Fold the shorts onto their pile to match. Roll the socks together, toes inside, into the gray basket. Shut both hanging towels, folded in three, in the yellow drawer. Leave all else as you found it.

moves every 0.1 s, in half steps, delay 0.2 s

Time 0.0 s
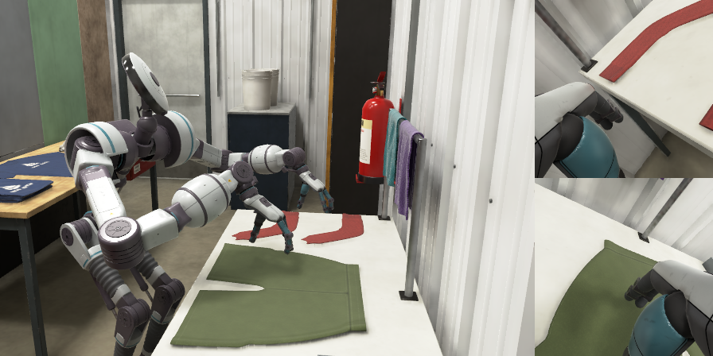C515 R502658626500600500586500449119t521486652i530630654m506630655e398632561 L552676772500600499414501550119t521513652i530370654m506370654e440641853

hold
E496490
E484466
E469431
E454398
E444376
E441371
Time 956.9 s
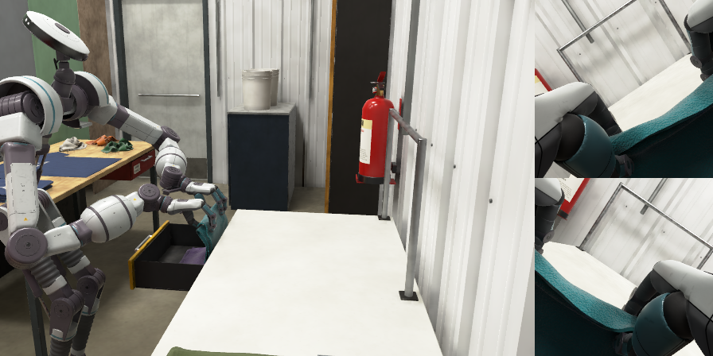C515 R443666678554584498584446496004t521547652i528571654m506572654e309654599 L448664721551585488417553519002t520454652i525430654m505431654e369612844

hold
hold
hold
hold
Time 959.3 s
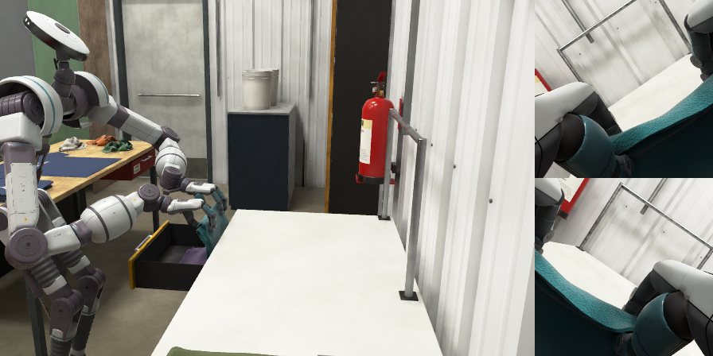C515 R443666678554584498584446496004t521547652i528571654m506572654e309654599 L448664721551585488417553519002t520454652i525430654m505431654e369612844

hold
hold
hold
hold
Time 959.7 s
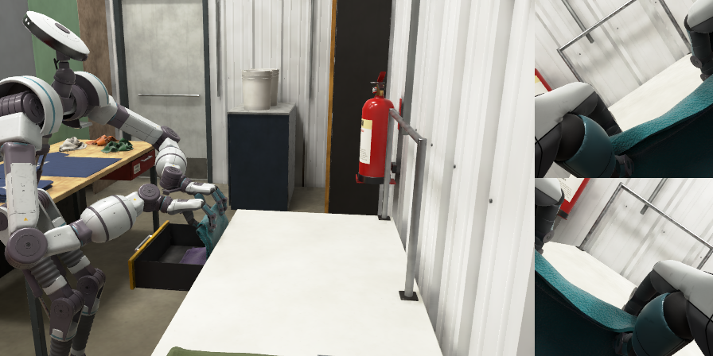C515 R443666678554584498584446496004t521547652i528571654m506572654e309654599 L448664721551585488417553519002t520454652i525430654m505431654e369612844

hold
hold
hold
hold
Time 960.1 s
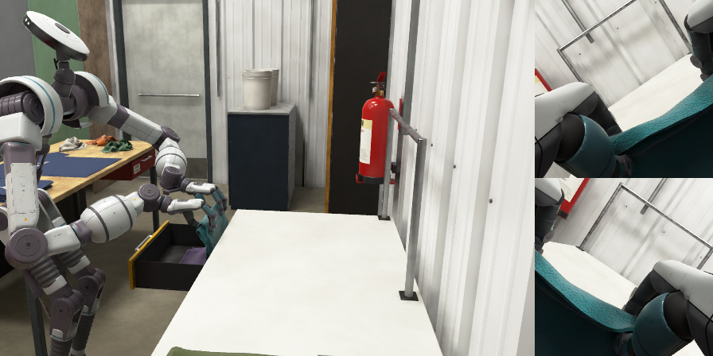C515 R443666678554584498584446496004t521547652i528571654m506572654e309654599 L448664721551585488417553519002t520454652i525430654m505431654e369612844

hold
hold
hold
hold
hold
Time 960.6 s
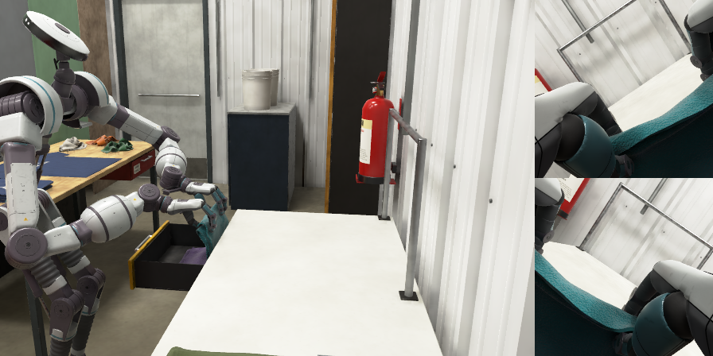C515 R443666678554584498584446496004t521547652i528571654m506572654e309654599 L448664721551585488417553519002t520454652i525430654m505431654e369612844

R502508498 L502508500
R504518498 L504518500e502502496
R504524498500500502500 L504524500e502504496
R504524498 L506524502
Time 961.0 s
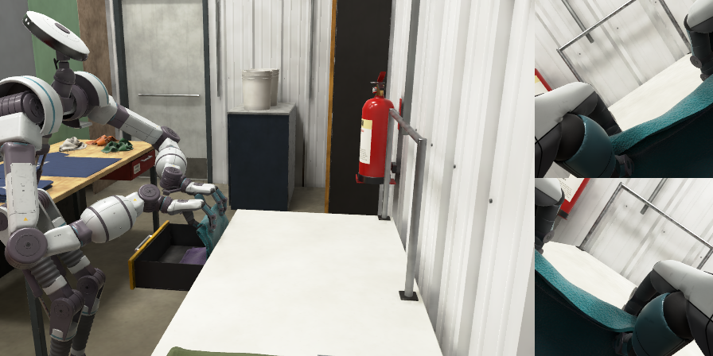C515 R443667677554584498584446496004t521547652i528571654m506572654e309654599 L449665721551585488417553519002t520454652i525430654m505431654e369612844

R504526496e498502500 L504526502
R504526498e496502502 L504526502
R502526498e494502504 L502526500
R502526498e492504506 L502526502
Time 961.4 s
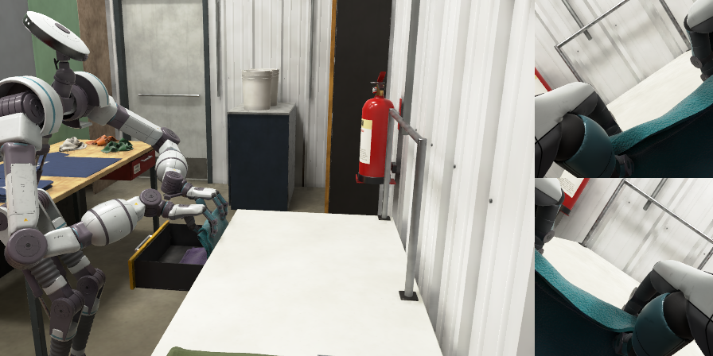C515 R444672677553585498585447496004t521547652i528571654m506572654e308654600 L449670721552585488417553519002t520454652i525430654m505431654e369613843

R500526496e492504504 L500526502
R500522498e494504504 L498524502
R494518500e492502502 L494520502500500502500
R488518500500502502500 L488518502
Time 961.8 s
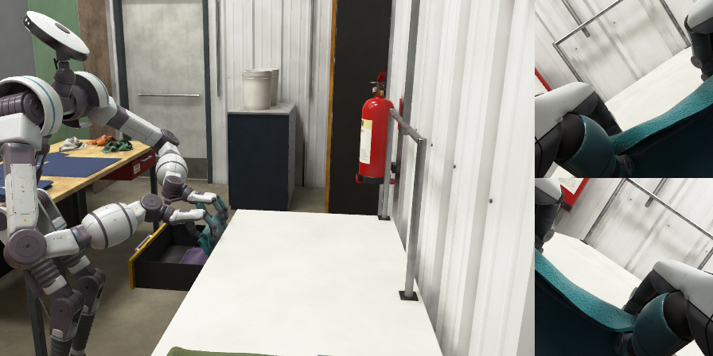C515 R444676677553585498585447496004t521547652i528571654m506572654e307655601 L450675721552585488417553519002t520454652i525430654m505431654e369615842

R478516500500502506500 L480514504500500504500
R472514501500500508500 L470514505502500508500
R470512503500500508500 L470512505502500508500
R470514501500500508500 L472514503502500508500
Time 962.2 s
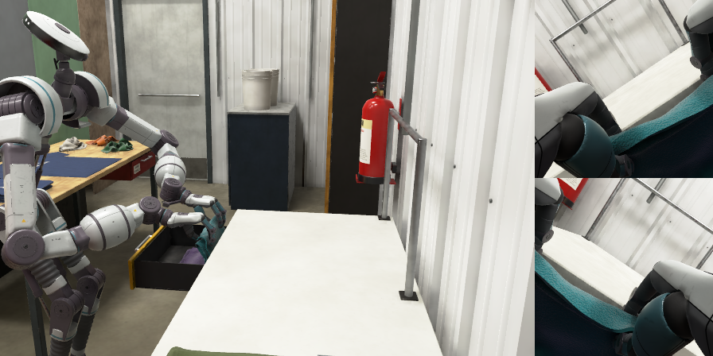C515 R441680678551586498586449495004t521547652i528571654m506572654e305656601 L447678721550586488416551519002t520454652i525430654m505431654e368617842

R474514501500500506500 L474514503502500506500i504523491
R476514502500500506500 L476514506502500506500e498498504
R478514502500500506500 L478514506502498506500t505468486e500496504
R478512504500500506500 L480510504502500506500i499523490m502511495
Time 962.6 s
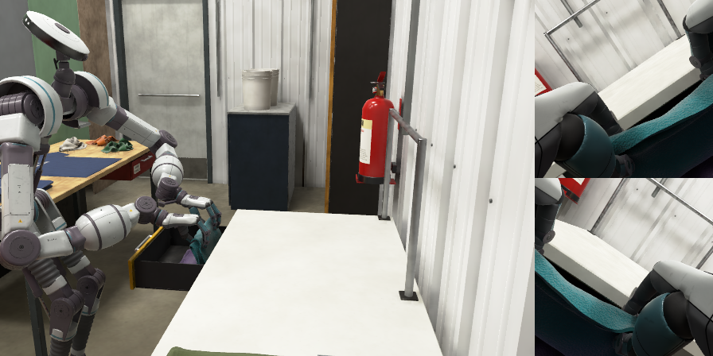C515 R435682678547588498588453496004t521547652i528571654m506572654e302655600 L441681722545589489414546520002t521454653i529431655m505431654e366617843

R480510502500500506500 L480510502t503467486
R482508502e496498494 L482510502502500504500
R490504500e500496494
R498502500
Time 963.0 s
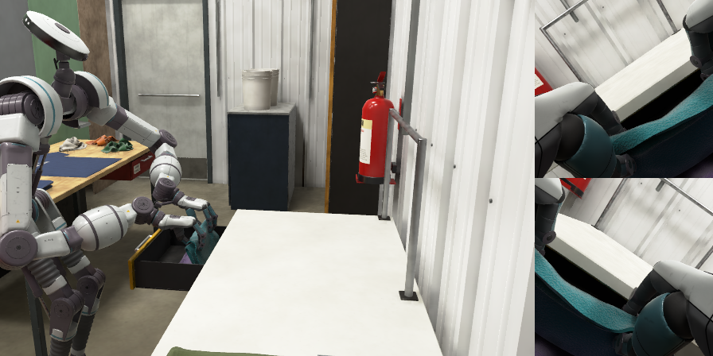C515 R431685679543590498590457496004t521547652i528571654m506572654e300655600 L436684722542590490412543520002t522454653i529432655m506432654e365617844

hold
R500502500500500502500
hold
hold
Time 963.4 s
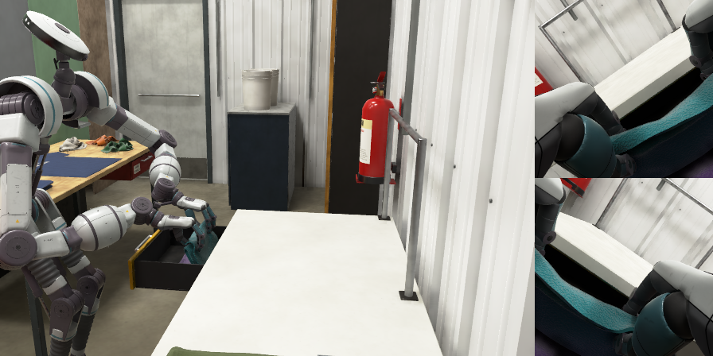C515 R430685679543590498590457496004t521547652i528571654m506572654e300655599 L436684722541591491412542520002t522454653i529432655m507432654e365617843

hold
R496504500 L494506502500500502500
R492510500500500502500 L490512502500500504500
R488516502500500504500 L486516502500500504500
R486518502500500506500 L486518502502500504500
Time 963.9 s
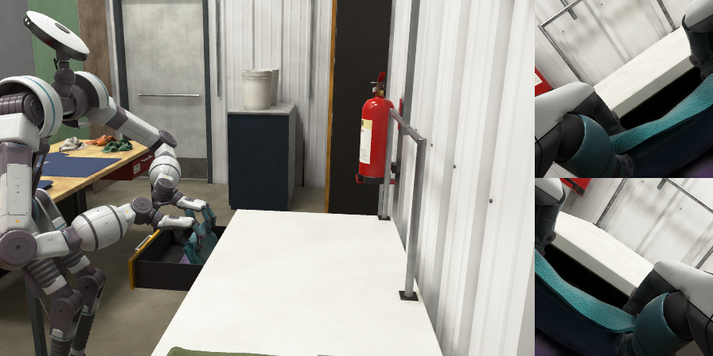C515 R429686679542591498591458496004t521547652i528571654m506572654e300655599 L435685723541591491411542520002t522454653i529432655m507432654e365617843

R484522502500500506500 L484522504502500506500
R482524502500500506500 L482522504502500506500
R480526502500500508500 L482524504502500508500
R480526502500500508500 L480524502502500508500e500502498
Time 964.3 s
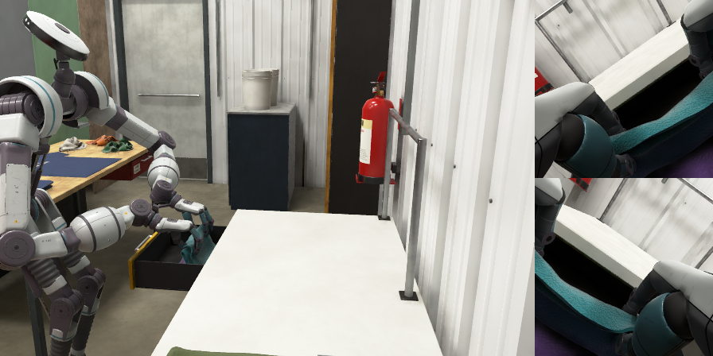C515 R427690679539592498592461496004t521547652i528571654m506572654e298655599 L432689723537592491410538520002t522454653i529432655m507432654e364618843

R482526502500500508500 L482526502502500508500e500502498
R482526502500500508500 L482526502502500506500e498504498
R484524502500500506500 L482526504502500506500e498504498
R484522502502500506500m500489496 L484522504502500506500
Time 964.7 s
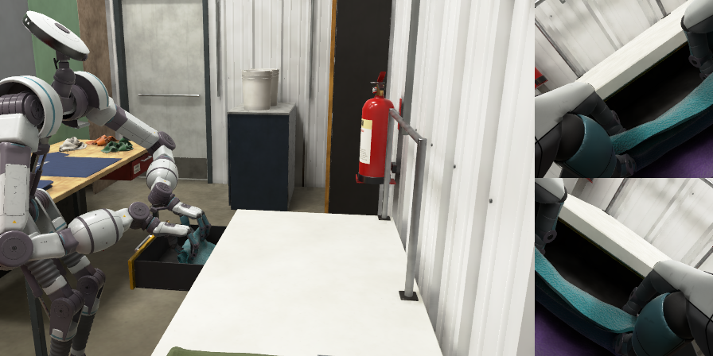C515 R422695680534594498594466496004t521547652i528571654m506572654e296656600 L428694723533594492408534521002t522455653i529432655m507432654e363619843

R486520502502500506500 L486520502502500506500
R488520500500500506500 L488520502500500506500
R488518500500500506500t504530487 L488518502500500506500
R490514500i501479492 L492514502
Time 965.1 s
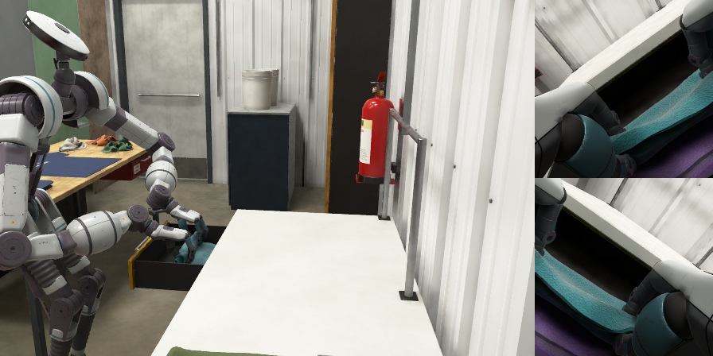C515 R419700680530595499595470496004t521546652i528570654m506571654e295656600 L424698724529595493407530521002t522455653i529432655m507432654e363620843

L496506500502500502500
R498504500t504531487m501489495
Ri499479491 L500500500
hold
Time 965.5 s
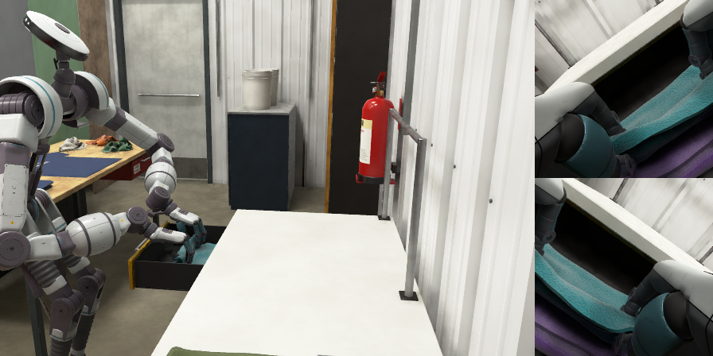C515 R417702680528596499596472496004t522546652i530569654m506570654e294656600 L423701724527596494406528521002t522455653i529432655m507433654e362621843

hold
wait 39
Rt502519493i501491496m500499498 Lt502480492i500510495m499500498
Rt500489501i502516501m500520501 Lt499511500i501484501m499485500
Rt500466501i501535501m500535501 Lt499534501i500464501m499463501
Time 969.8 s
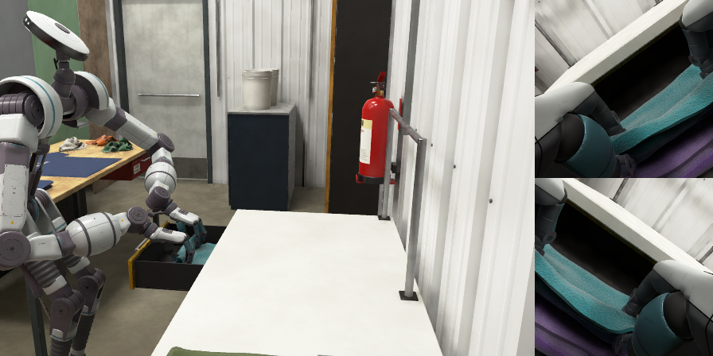C515 R418702681528596499596472496004t521546652i528569654m506570654e294656600 L423701724527596494406528521002t522455653i529432655m507433654e362621842

Rt500459501i501532501m500531501 Lt499540501i500467501m500465501
Rt500471499i500523499m500519499 Lt500528500i500475499m500478500
Rt500490499i500509499 Lt500510499i500491499m500492499
hold
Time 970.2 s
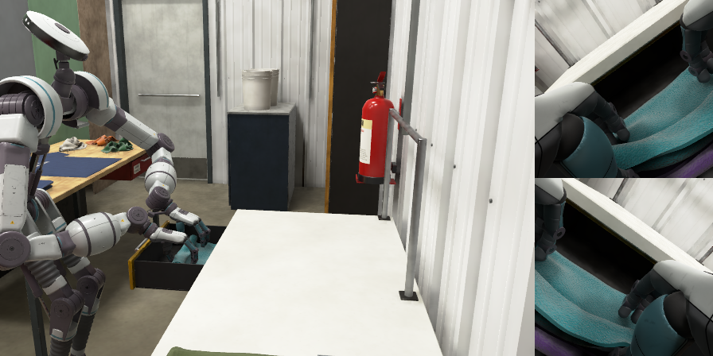C515 R418702680528596499596472496063t522518654i530600656m506602655e294656600 L423701724527596494406528521061t521483654i530401656m505400655e362621843

hold
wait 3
R500500500500500502500 L500498500
R500498500
Re506498496
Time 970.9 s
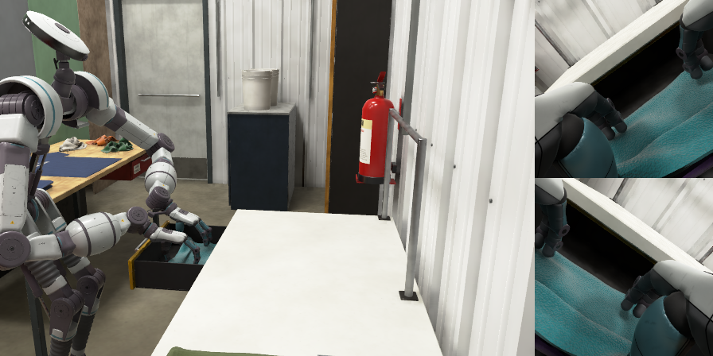C515 R418702681528596499596472496081t521508653i530608655m506609654e294656600 L423701724527596494406528521080t521492653i530392655m505392654e362621843

R498500500 L498500500500500502500
R498500500
R498498500 L498498500
R498498500500500502500
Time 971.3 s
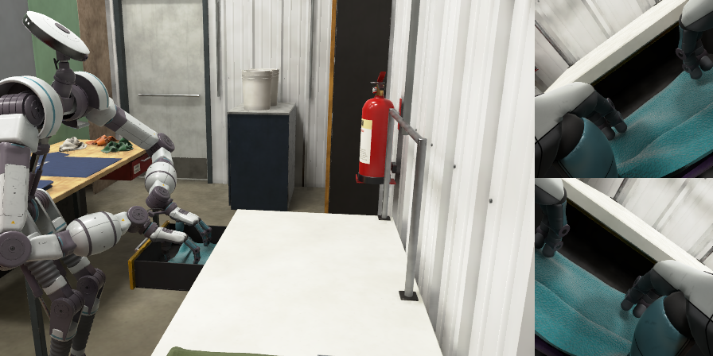C515 R417702681527596499596473496081t521508653i530608655m506609654e295656599 L423701724526596494406527521080t521492653i530392655m505392654e362621843

L498498500500500502500
R498498500 L498498500
hold
R498498500500500502500 L498498502
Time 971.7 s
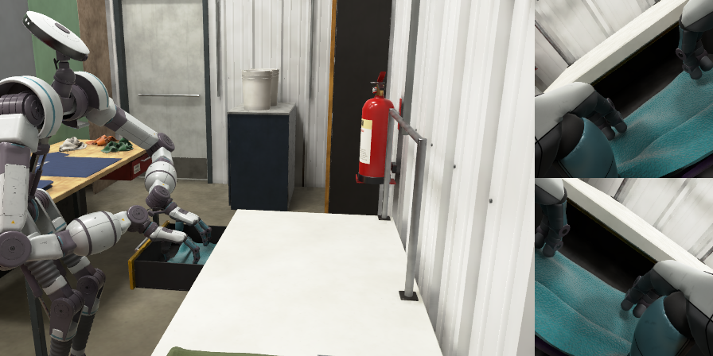C515 R417702681527596499596473496081t521508653i530608655m506609654e295656599 L422700724525597494406526521080t521492653i530392655m505392654e362620843

R498496500 L496498502500500502500
R498496500 L496496500
R496498502500500502500
R496498502 L498496500502500502500
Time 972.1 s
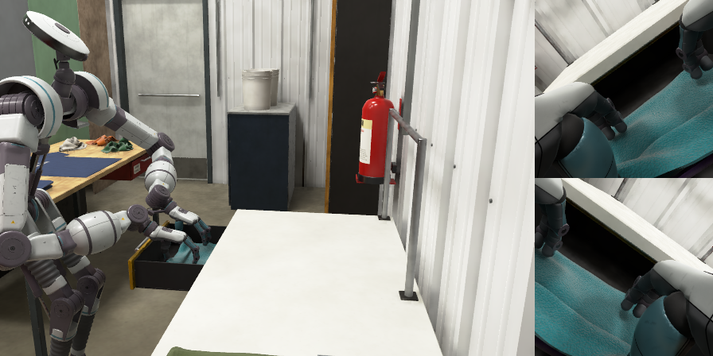C515 R417701681526597499597474496081t521508653i530608655m506609654e295656599 L422700724525597494406525521080t521492653i530392655m505392654e362620843

R496496500500500502500 L496498500
R498496500 L496496500500500502500
R496496500500500502500 L496498500500500502500
R496496502500500502500 L498496502
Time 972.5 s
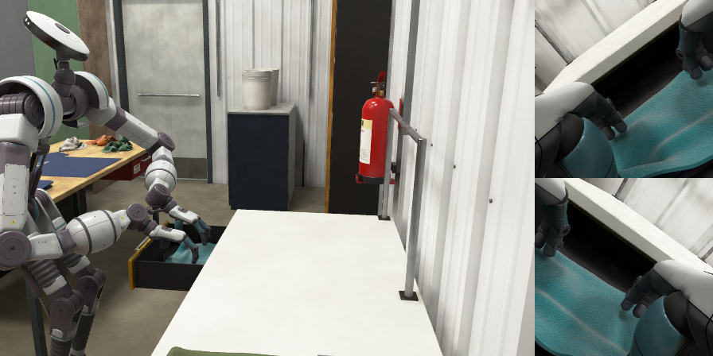C515 R416701681525597499597475495081t521508653i530608655m506609654e295656599 L421699724524597495405524521080t521492653i530392655m505392654e363620843

R496496500 L496496502500500502500
R496496500500500502500 L496496502500500502500
R494496500500500504500 L494496500502500502500
R492494502 L492494500502500504500
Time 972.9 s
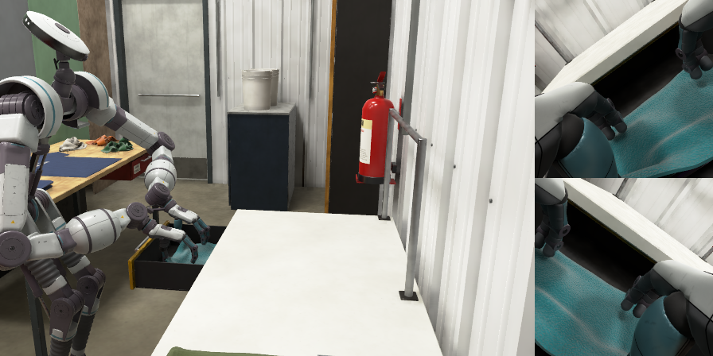C515 R415700681524597499597476496081t521508653i530608655m506609654e295655599 L420699724522597494405523521080t521492653i530392655m505392654e362619844

R490492502500500504500 L488492500
R486490502500500504500 L486488504500500504500e504488506
R484488502500500504500 L482488504500500504500
R482486502500500504500 L484484502502500504500
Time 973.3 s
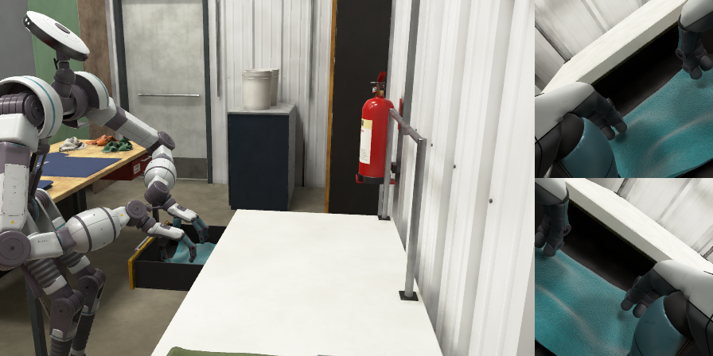C515 R413698681521598499598479496081t521508653i530608655m506609654e295655598 L418697725520598495405521521080t521492653i530392655m505392654e363619844

R482484504500500504500 L482486500502500504500
R484482504500500504500e504496494 L486482500500500504500
R488480502e504494492 L488480504
R492476500e504494494 L492476502
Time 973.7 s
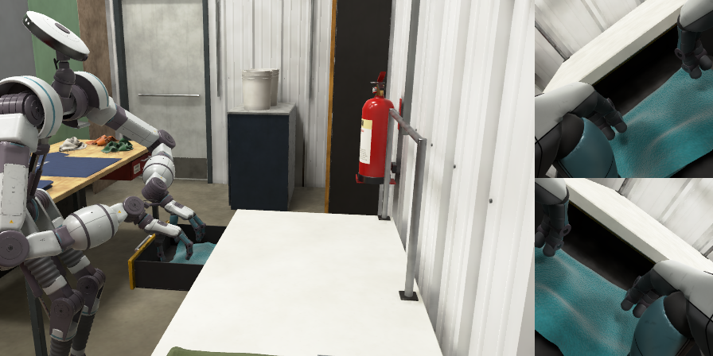C515 R409696682519598499598481495081t521508653i530608655m506609654e294655597 L415694725518598496404518522080t521492653i530392655m505392654e363617845

R494472498e504496494 L494472504
R494468496e506496492 L496468504
R496460494e508494490 L496460506
R496456494e508492490 L498456508
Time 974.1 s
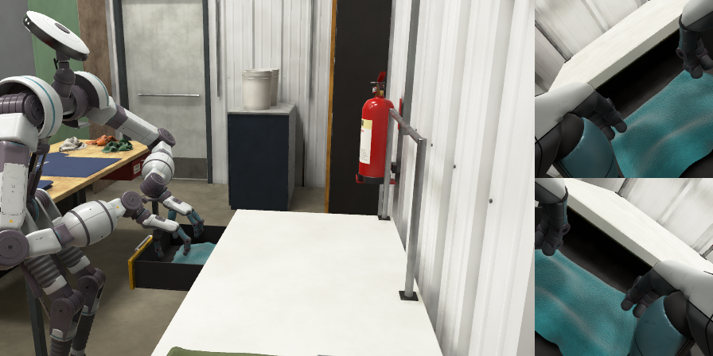C515 R407690682518598499598482496081t521508653i530608655m506609654e295654596 L413689726517598496404518522080t521492653i530392655m505392654e363615847

R494452494e508492490 L496452508
R492454494e508492490 L496454510
R492454490e508490488 L496454510
R492454488500500498500e504490486 L496454510500500498500
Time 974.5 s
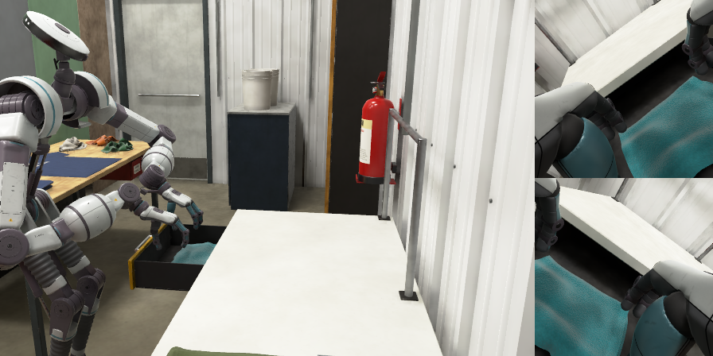C515 R406681680518598499598482496081t521508653i530608655m506609654e296652594 L412680727517598495404518521080t521492653i530392655m505392654e363611849

R490454484500502496500e498488482 L494452512500500496500
R488452482500500494500 L492452512500500494500
R486448478500500490500 L492448514498500490500
R485450474498500488500 L492450514498500488500
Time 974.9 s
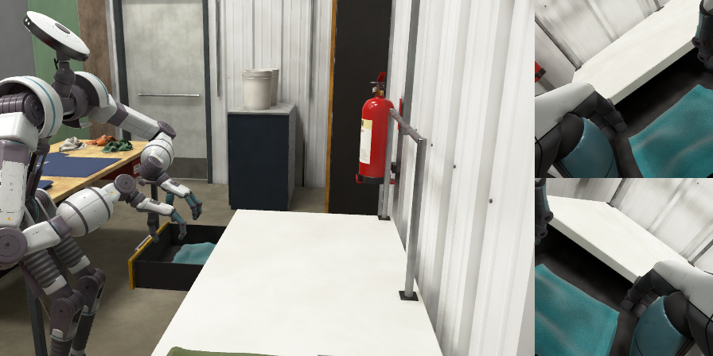C515 R405672677520598499598480495081t521508653i530608655m506609654e297650591 L411671730519598496404519521080t521492653i530392655m505392654e363607853

R485448470498500486500 L490448516496500486500e486476524
R485448472498500486500 L490450516496500486500
R490464480 L494466512
R496486492500500496500
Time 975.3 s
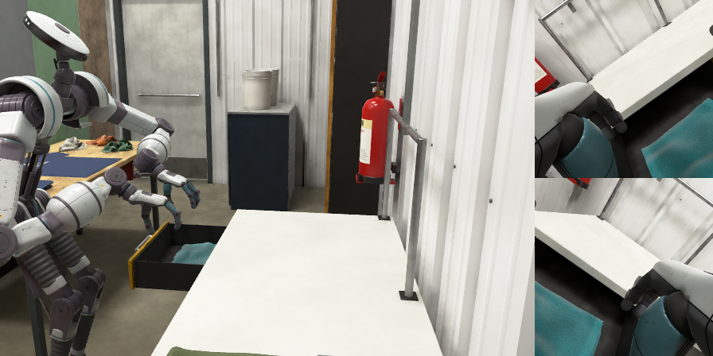C515 R402661672528596499596472496081t521508653i530608655m506609654e293646585 L410660733527596493406528521080t521492653i530392655m505392654e360603857

hold
hold
hold
R504494492 L488500496498500492500t500495500i500501500m500503500
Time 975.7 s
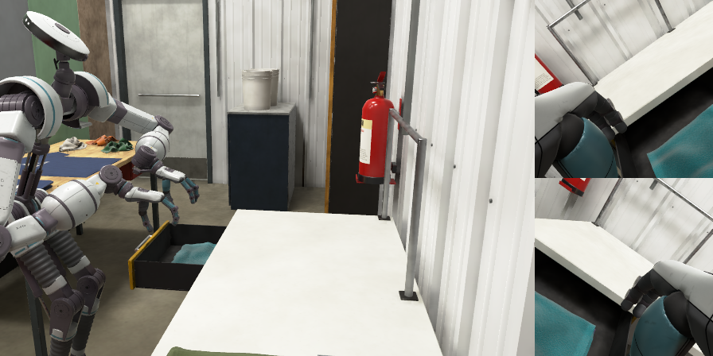C515 R401658670531595499595469495081t521508653i530608655m506609654e290644582 L409657733530595493407530521080t521492653i530392655m505392654e359601859

R508488482 L478502492498500486500t500492500i500505500m500507500
R512484476500500498500e506478476 L470504489496500482500t500489500i500508500m500510500
R513484474 L470504487496500480500t500489500i500510500m500510500
R515484474 L468506487496500480500t500490500i500511500m500510500
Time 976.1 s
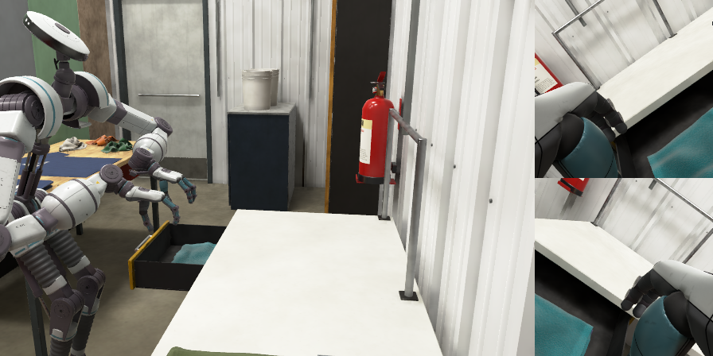C515 R402657668531595499595469495081t521508653i530608655m506609654e291643581 L407657732535593492409536521070t522487653i530395655m505397655e357603859

R514482476500500498500 L466508485494500480500t500491500i500511500m500511500
R515482474 L466508485494500478500t500491500i500511500m500511500
R515482474500500498500 L464510483496498478500t500493500i500506500m500505500e484540484
R515482472 L462510481496498478500t500497500i500505500m500503500
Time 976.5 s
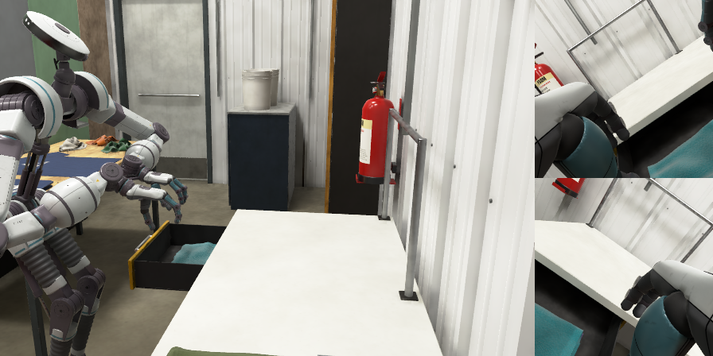C515 R405653663533594499594467496081t521508653i530608655m506609654e292638576 L401658730548587489415549519044t522474653i530409655m505411655e353609857

R517480472500500498500 L462510481494500478500t500501500
R517482472 L460512481494500478500t500497499i500505499m500503499
R515482474500500498500 L458512481496500478500t500499500i500501500m500501500
R515482472500500496500 L456514477496500480500t500498500e483548472
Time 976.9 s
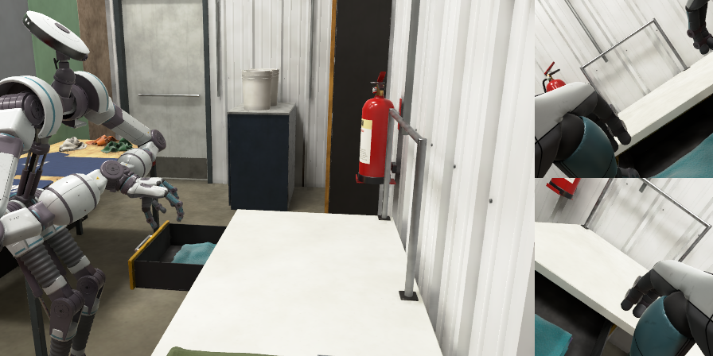C515 R408650657534594499594466496081t521508653i530608655m506609654e292634572 L394659726561578486424563517034t522470653i530415655m506415655e349618854

R515482472 L455514475496498480500e485548468
R515484472 L453518473496498480500
R517482474498500498500 L453518471494498478500
R514486476 L451522471496500480500
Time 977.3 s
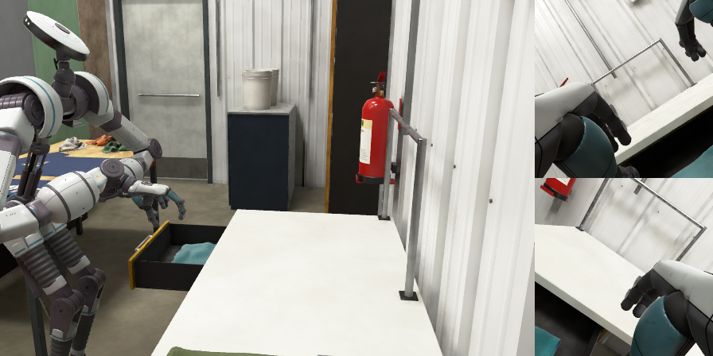C515 R411646652535594499593465496081t521508653i530608655m506609654e292629568 L385661722572568485434574514031t522468653i530416655m505416655e345627849

R514484478500498496500 L451522471496500480500
R514484478e500474480 L455524473496498480500e483544460
R514486478500500498500e502476482 L459526473496498482500e487540460
R514488478 L464526477496500482500
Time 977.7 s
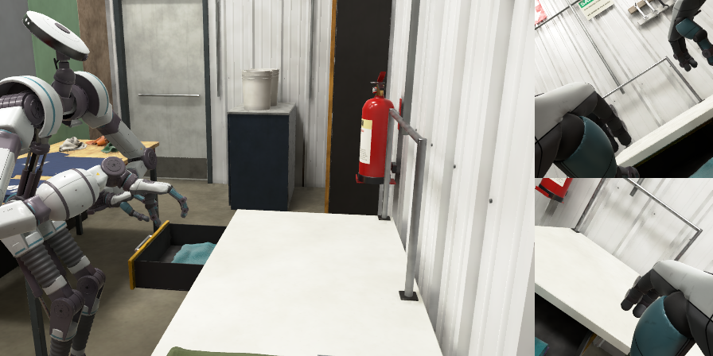C515 R415643647537593499593463496081t521508653i530608655m506609654e293625565 L376665716581556483445583511031t522468653i530416655m505416655e340637841

R512490482500500498500 L472528481496500482500
R510490484 L476534486496500482500
R510488484500500498500 L478538488496500482500
R512490482500500498500 L482544490496500482500
